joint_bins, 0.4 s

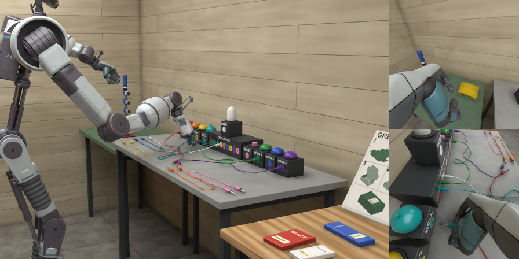R joints 47 9 -31 80 3 -98 139, 802 -101 27, 46 33 -83, -17 -88 -44, 0, tips 25 43 133, 27 71 135, 9 56 79. L joints 30 104 -35 121 50 -35 102, 586 526 303, 31 -35 -88, -76 -65 0, 10, tips 25 -36 133, 26 -80 136, 8 -54 93. Torso joints 539. Base. Camera -347 -2400 553, 44 88 -17, 89 -45 -1

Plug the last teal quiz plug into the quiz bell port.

129 130 127 126 128 137 123 0 128 128 128 128 128 128 128 128 128 128 128 128 128 128 128 128 22 128 128 128 128 128 128 128 128 128 128 128 128 128
